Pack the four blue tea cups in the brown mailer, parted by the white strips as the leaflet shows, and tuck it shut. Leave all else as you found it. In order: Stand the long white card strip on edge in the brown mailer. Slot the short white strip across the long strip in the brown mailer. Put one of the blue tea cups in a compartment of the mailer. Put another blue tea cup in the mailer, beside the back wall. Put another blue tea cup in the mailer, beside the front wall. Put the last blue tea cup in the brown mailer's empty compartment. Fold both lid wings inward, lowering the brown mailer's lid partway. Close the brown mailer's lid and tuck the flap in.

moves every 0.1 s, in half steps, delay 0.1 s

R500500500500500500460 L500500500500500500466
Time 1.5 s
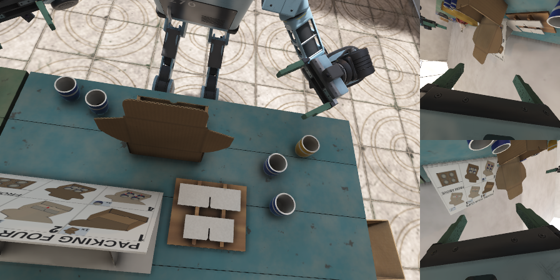C564 R410620363555506417583492555110e390670464 L567617337412508452548514414110e629671411

R504498499502498493460 L497498500504502505500
R513496497505494485460 L493496498512506511500
R526490494512490468460 L489490493527510522500
R541484489520484449460 L486484486542516537500
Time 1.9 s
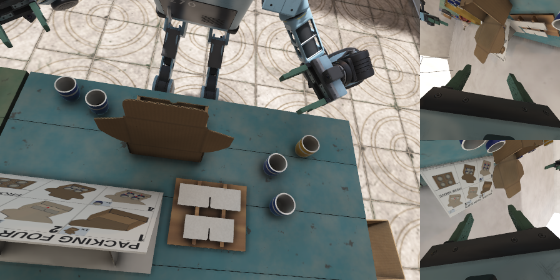C564 R412620362558505418581487557078e390670463 L566617337411506454546519413081e629671411

R548480485528478434471 L484478482556520550500
R548476485537474424500 L488470473565522555500
R544474484542472420500 L493466467569522557500
R538476483545472420500 L499464462573522558500e474504470
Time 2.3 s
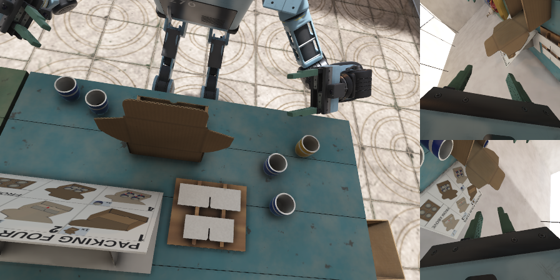C564 R421615359569490428554441560034e389670458 L563612333406491467520565426076e626671404

R530476483548474420500 L506462455573520558500
R524476479549474422500 L513460447572518560500
R519476476550474423500 L518460440570518561500
R515476474552474422500 L521460435570516564500
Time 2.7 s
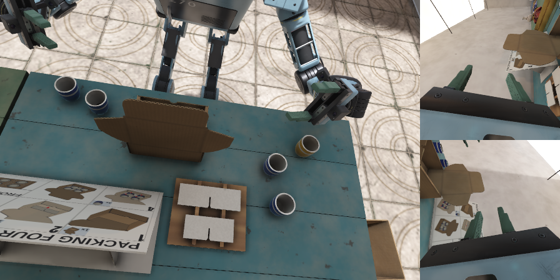C564 R429610355571471436494407537034e389670454 L564603323411466469474593473076e621671398

R511476472552474422500 L524460432570516564500
R508476469552474422500 L527462430569516565500
R506478466551474425500 L526468428567514566500
R506480466553474423500 L523474425567512569500
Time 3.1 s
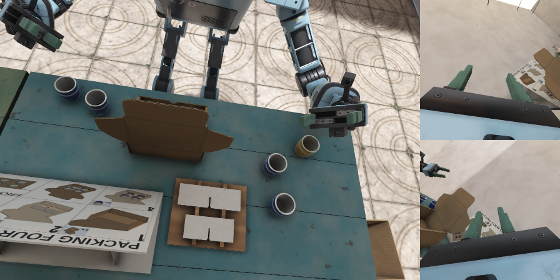C564 R431604348560454434432428489034e387668450 L570594305431445453429563530076e619669393

R507482465553476423500 L520480425565512568500
R510486463554476425500 L513488426565512568500
R514488461557474425500 L504498428567510569500
R520492462558474427500 L495512433567510566500
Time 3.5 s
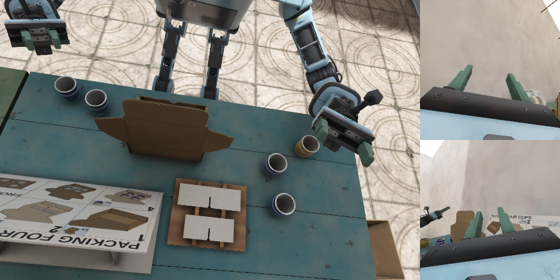C564 R433600339545452425412488454034e383662446 L573590289455445429416498555076e624661389

R531498463561474430500 L485526439572510563500
R541504465565474434500e472436455 L475542443573510558500
R549512469569472439500e473426452 L461556451578508555500
R556518470571470445500 L448570460581508549500e486440456
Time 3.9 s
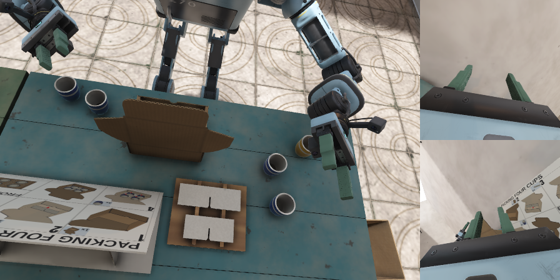C564 R441600331540468414434555449034e377651437 L569597275470473409437434540076e630644382

R559522476574470451500 L441578471582506543500e477450457
R557524480573472456500 L440582482581506536500
R554526486570474462500 L441584492577506529500
R551526488570476464500 L446588501578504523500
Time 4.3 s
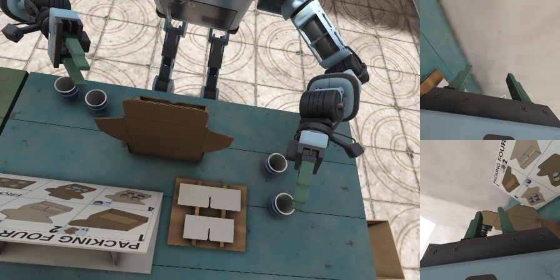C564 R452605327550495414467591476034e374636425 L558612270469515406461408498076e625634372

R546526490571478466500 L451588507579500522500
R542526491575478468500 L459588517582498519500
R539526493581478465500 L467588523588496517500e438478464
R534520497585480464500 L479580531591492517500e436472465
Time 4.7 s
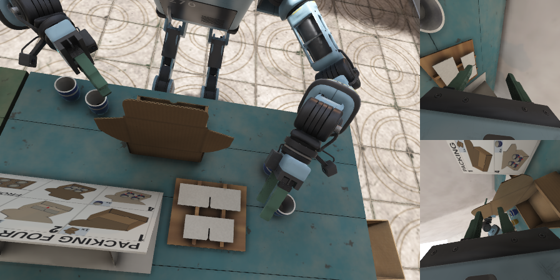C564 R464612324569527432496594533034e377629415 L547634272462565435478425438076e613630364

R530516498588480465500 L490570537592486519500e434474469
R525512502589480469500 L501552538585484520500e437476472
R521506506590480470500 L509532535574482519500e448474479
R516496510583482474500 L511516528553486513500
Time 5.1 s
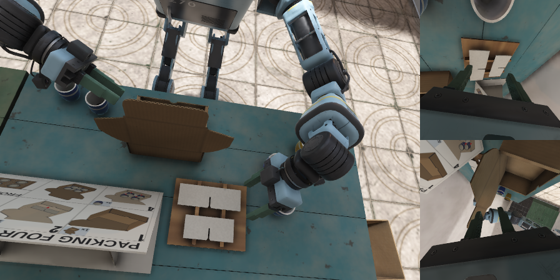C564 R470615324586541468506552585034e386627402 L546647279454587483494478403076e599625357

R513492512573482477500 L509504516533490508500
R508490509555486485500 L505500509517494504500
R504492505536490490500
R503494503517494496500
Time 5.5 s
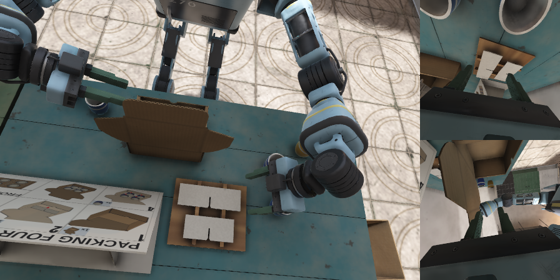C564 R472613326593536499499505600034e394626392 L547648283450586500501500400076e593621355

R501500502504498499500 L502500499
hold
hold
hold
B498504494
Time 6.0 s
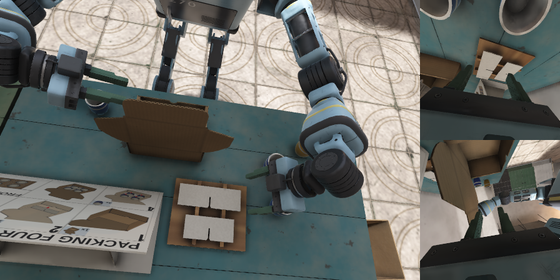C564 R472613326594534502498500600034e396626391 L547648283450586499501500400076e593621355

B495511483
B493519473
B492522469
B492519473
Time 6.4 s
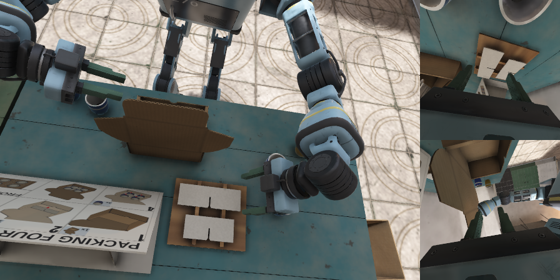C564 R471613328594534499501500600034e397626398 L544648282450587501498500400076e593621352

B495511483
hold
hold
hold
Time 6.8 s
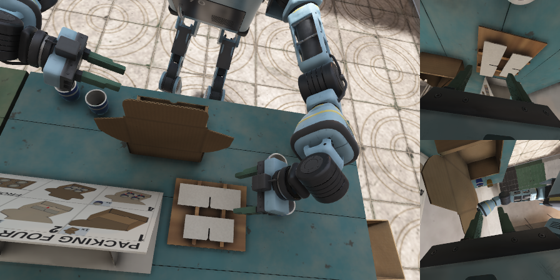C564 R469613334594534492508500600034e399626406 L539648283450586504491500400076e592621350

hold
hold
hold
hold
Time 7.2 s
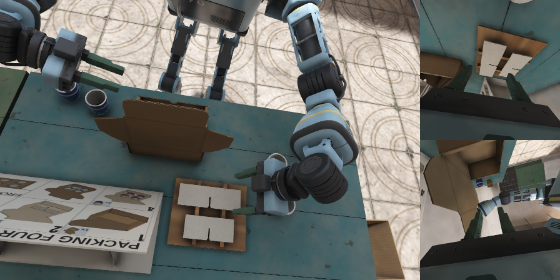C564 R469613333594534493508500600034e399626405 L539648283450586504491500400076e592621350

L502522499500500500496
L504546499
L504564499
L503568497
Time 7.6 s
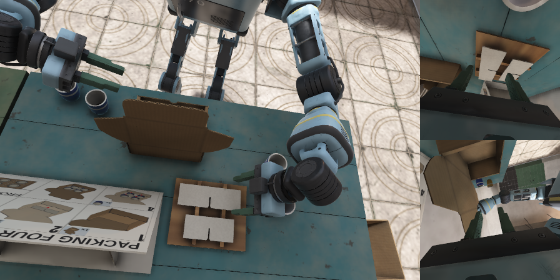C564 R469613333594534493508500600034e399626406 L539655282450586504491500400072e593624350

L502562499
L500546500
L498526501
L500508500500498500480
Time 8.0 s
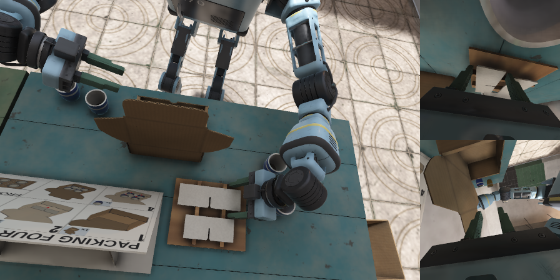C564 R469613333594534493508500600034e399626405 L540667282450586504491500400072e593631351

hold
hold
hold
L500496500
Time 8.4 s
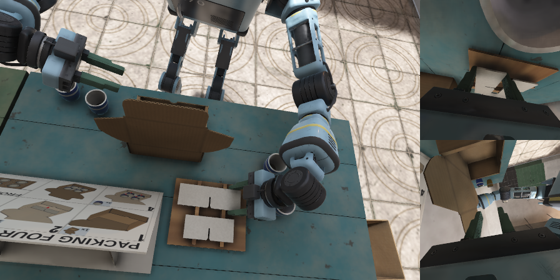C564 R469613333594534493508500600034e399626406 L540667282450586504492500400056e593631352

L500480500
L500458500
L506426498496502498500
L513398494490502498500
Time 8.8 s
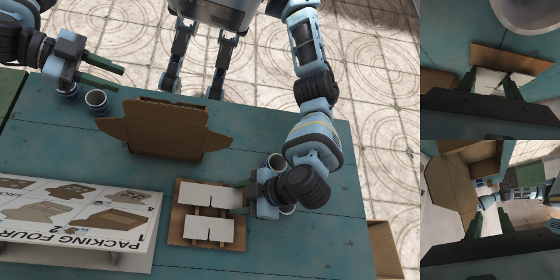C564 R469613333594534493508500600034e399626405 L540661282450587504492499400056e593629351

L523384493486502499500e521446497
L530384498480504498500e531448500
L534386506477506498500e538456504
L537388516477504498500
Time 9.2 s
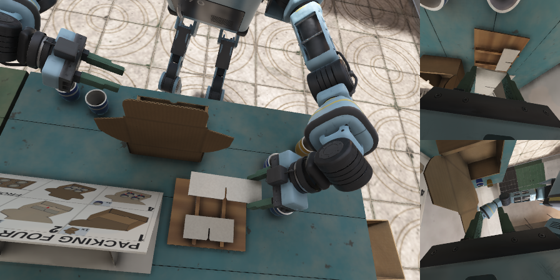C564 R469613333594534493508500600034e399626406 L545636281451587494489487402056e597619350

L540394529475504498500
L541400539471506496500
L538414557466508494500
L531426571462508496500
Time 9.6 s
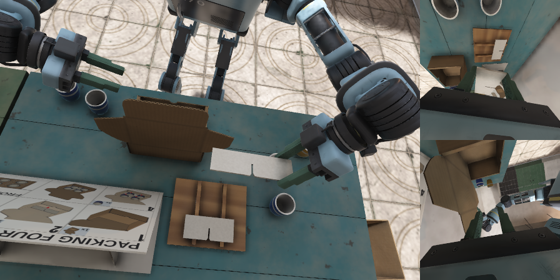C564 R469613333594534493508500600034e399626405 L553615287453586480485470406056e609613353

L516454581461508497500e575516536
L500478584461508497500e569522538
L483496585461508497500e562524539
L462514585458510497500
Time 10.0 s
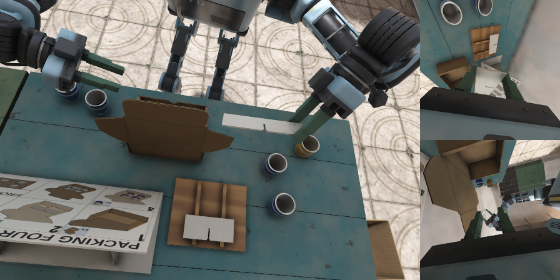C564 R469613333594534493508500600034e399626406 L556604306454576454478440423056e625616361

L441530579454510495500
L424538568454510495500
R500506500 L410544555455510494500
R500518500 L400546543456510495500
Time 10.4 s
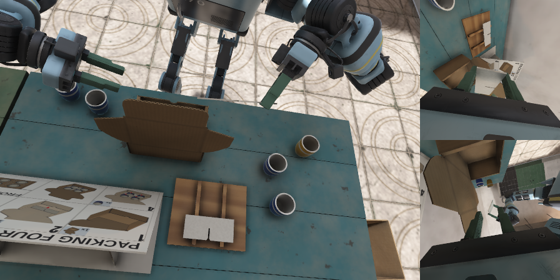C564 R469613333594534493508500600034e399626406 L545609321453560436472421446056e632622366

R499528498 L394542533456508495500e433542465
R499530498 L390538522458508497500e419542464
R500526500 L390534512459508495500e413546469
R500514500 L395530503462508496500e412544477
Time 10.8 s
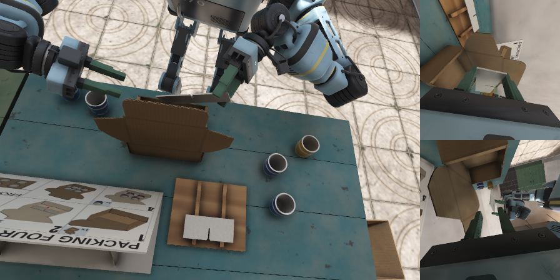C564 R469619333594534493508500600034e399629406 L519620329450536422465408480056e618631359

L408522497466506497500e427538486
L435514495476504499500e448524492
L464506494486502499500e471510496
R501500502 L486502496
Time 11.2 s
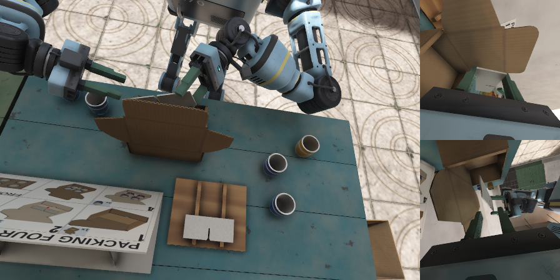C564 R469620333594534493508500600034e399630407 L502624329447520417463407502056e601639355

hold
hold
hold
hold
R509506495499498498500
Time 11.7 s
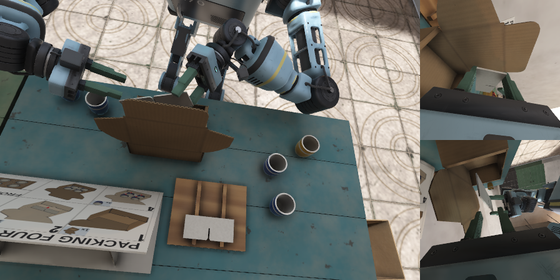C564 R469620333594534493508500600034e399630407 L501624329447519417463407503056e600639355

R519514489497494500500
R525524486497492500500
R528528489497492500500
R523528493
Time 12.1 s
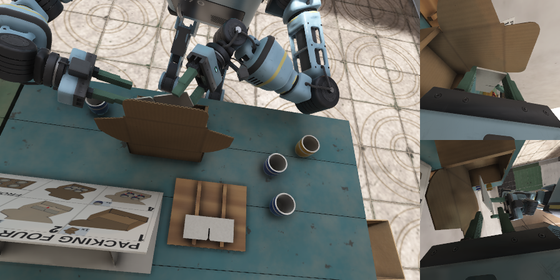C564 R473624331594534496503502600034e402631404 L501624329447519417463407503056e600639355

R519522497499500498466
R510512499
R503504500500500500500
hold
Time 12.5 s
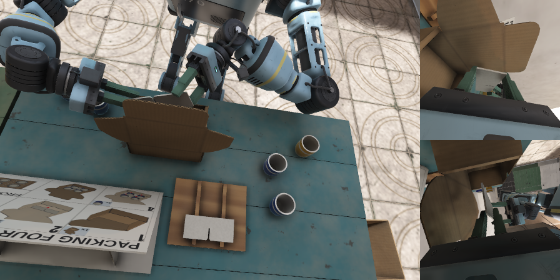C564 R476628330594533497503503600008e404634403 L501624329447519417463407503056e600639355

hold
hold
L500500500500500500521
hold
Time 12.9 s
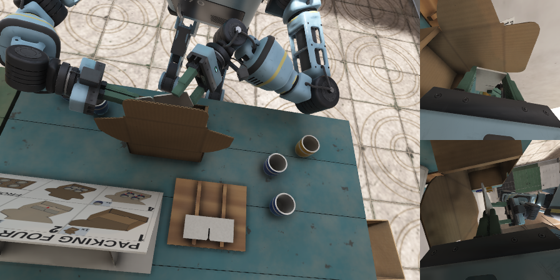C564 R476627330594533497502503600002e404634403 L501624329447519417463407503057e600639355

hold
hold
L503498500
L518492506
L537486510
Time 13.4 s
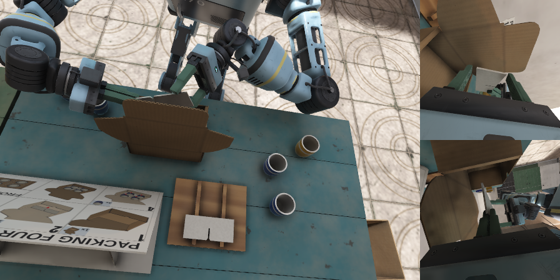C564 R476627330594533497502503600002e404634403 L501624329447519417463407503077e600639355

L547486510499502496500
R503502500501500502500 L548490507497504490460e557476512
R507506499501502510500 L542504493488512476460e570466517
R516512497501502520500 L538518480482518460460e578464523
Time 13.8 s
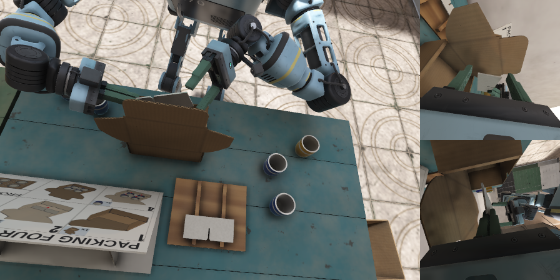C564 R477628330594534497502502600002e404633403 L510621331446520418459409505072e610636357

R530522495504504536500 L542526472477522449461e578460530
R540530495506506547500 L544528468475524445500e577456535
R535532494504506541500 L547532468475524445500e571460537
R523536496503506529500 L548532467473524444500e562460536
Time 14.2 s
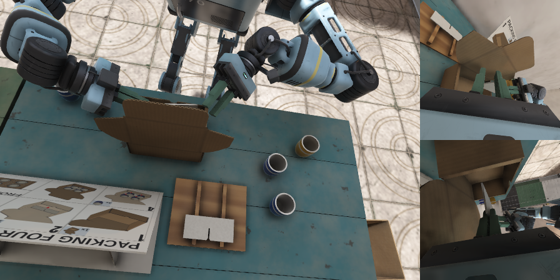C564 R482632330583556496505500600002e407626399 L519626325442526423433431527018e627628363

R510558499502504514500 L550530466475526443500
R504580502 L551528464475524443500
R500582500 L553528463473524444500
R499566498e498528510 L551528462475524445500
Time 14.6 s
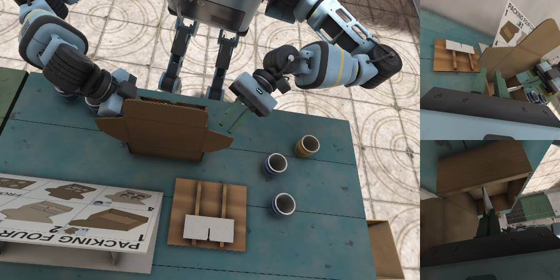C564 R486642329574567494508500600002e408628398 L529632319441535428420465549018e638620371

R500546500 L550528457475524443500
R498530501 L546528455475524443500
L538528452475526443500
R500502500500500500510 L528530447475526443500e491478489
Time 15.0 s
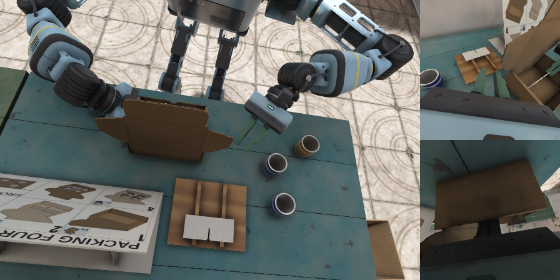C564 R486656329574567494508500600002e408633399 L541639308445547431428516568018e643615375

R500500500500500500507 L515532440473524444500e476480475
R500500500 L500534435473524444500
L480540430475524443500
L463542426473524444500
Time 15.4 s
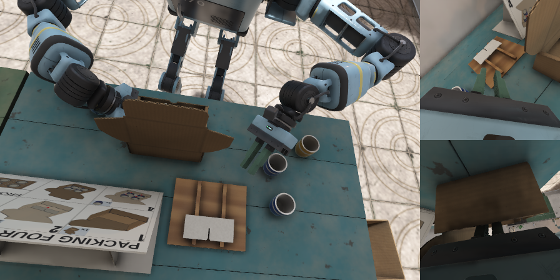C564 R486657329574567494508500600008e408633399 L545647295453555430457555572018e638611370

L449544428474522448500
L443542433478520453500e409494446
L451532452486514468500e424494460
L467518470490508482500
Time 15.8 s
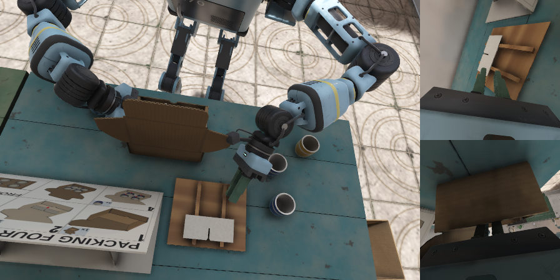C564 R486656329574567494508500600008e408633399 L535656279463558427496577564018e620610358

L485510489495504491500
hold
L500500500
hold
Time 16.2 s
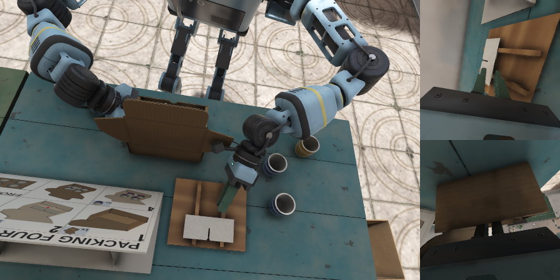C564 R486656329574567494508500600008e408633399 L531659276466558426506580560018e614610355

hold
hold
hold
L494512492
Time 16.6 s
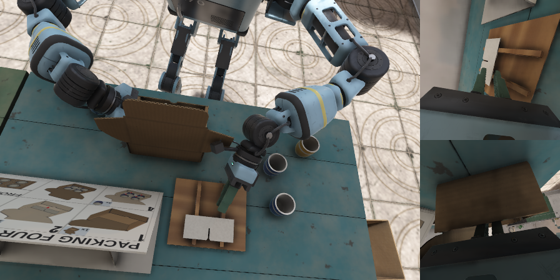C564 R486656329574567494508500600008e408633399 L531659275466558426505580560018e614610355

L489524483500498500500
L488528476499496498500
L489522472
L494514474
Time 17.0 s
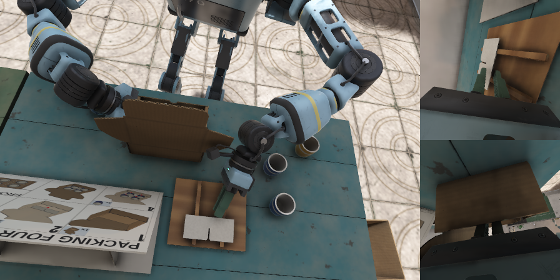C564 R486656329574567494508500600008e408633399 L529663272467558426505580560018e610612354

L497504479
hold
L499498498500500500482
hold
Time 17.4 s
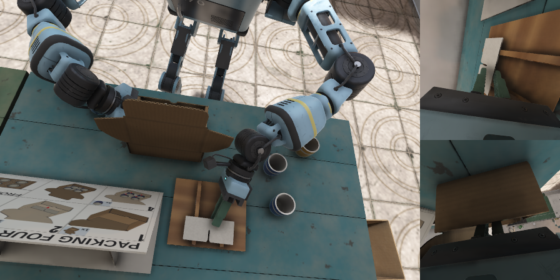C564 R486656329574567494508500600008e408633399 L528664268467558425505580560018e607614353

L500500500
hold
L502500499
L504484499
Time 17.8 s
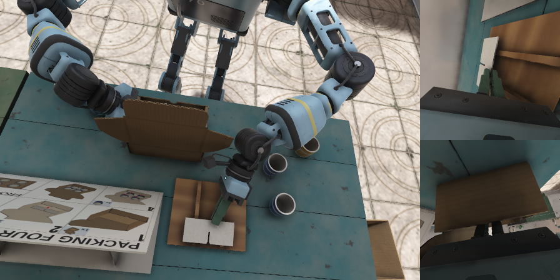C564 R486656329574567494508500600008e408633399 L528664268467557425505580559005e607614353

L508462501
L517444504504496502500e516460507
L526434512505492503500
L544432533511482509500
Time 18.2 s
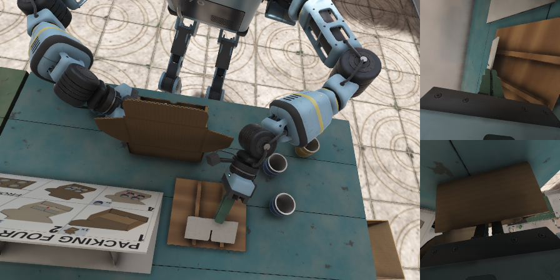C564 R486656329574566494508500600008e408633399 L530656268468558425504580560003e609609353

L564438556517470514500
L573446577521462516500
L572450591524456519500e562468539
L564452600525454520500e554468538
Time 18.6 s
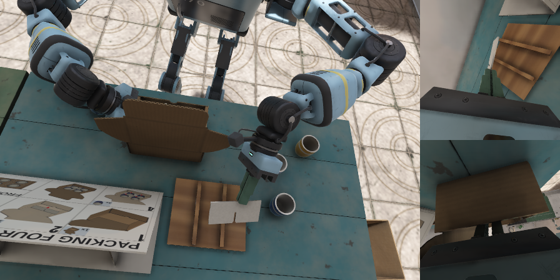C564 R486656329575566494508500600008e408633399 L542643279477564426484572568002e621602359

L554454606525454520500e547472536
L539458614527452522500e533472530
L520460619527450522500
L494468623528448524500
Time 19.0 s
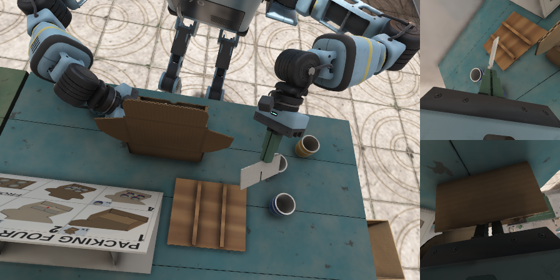C564 R486656329575566494508500600008e408633399 L553633300489573433454556568002e631595367

L468474619531448524500e466462487
L436484604529448522500e436456471
L409494585527450522500e408458460
L389504561525456520500e390472454
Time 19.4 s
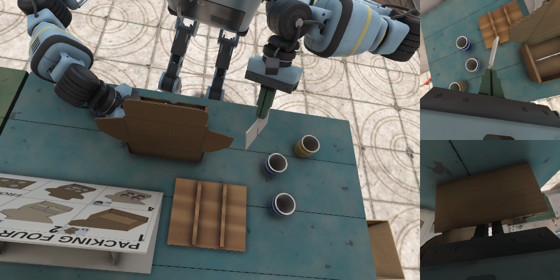C564 R486656329574567494508500600008e408633399 L548626328499586449419529550002e624588365

L377514541521462519500e380482458
L373522521519466516500e380496463
L375526504516470515500e380502473
L379528490514474514500
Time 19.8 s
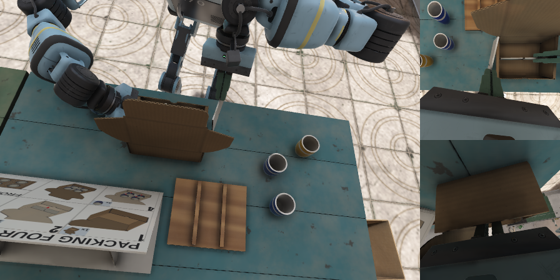C564 R486656329574567494508500600008e408633399 L523629338501593464404511526002e599583356

L386528484513478512500
L414522482508484509500
L446516486504490507500
L477508491
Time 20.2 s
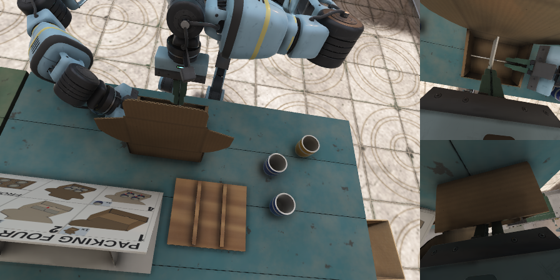C564 R486656329574567494508500600008e408633399 L499635335499597474400502509002e576587353

L495502497
hold
hold
L502512490503502500500
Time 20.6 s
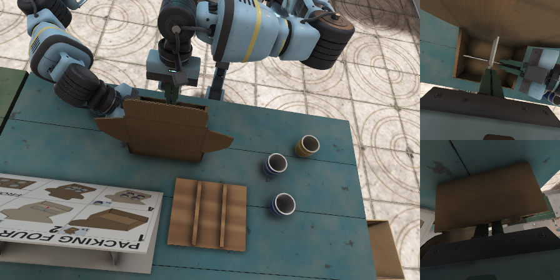C564 R486656329574567494508500600008e408633399 L496636334498597474400500507002e574588353

L504524483506502500500
L504538489
L502546496502500499500e500520494
L500548500e496518495
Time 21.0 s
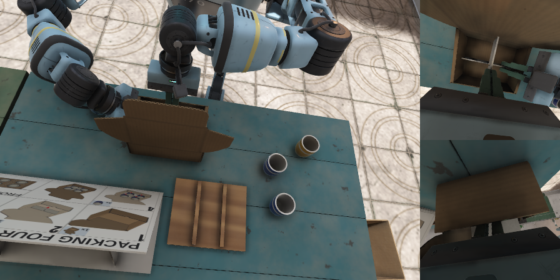C564 R486656329574567494508500600008e408633399 L496642332497597477400499508002e574591352

L498550501e502518496
L500548500
L502546499
L500538500
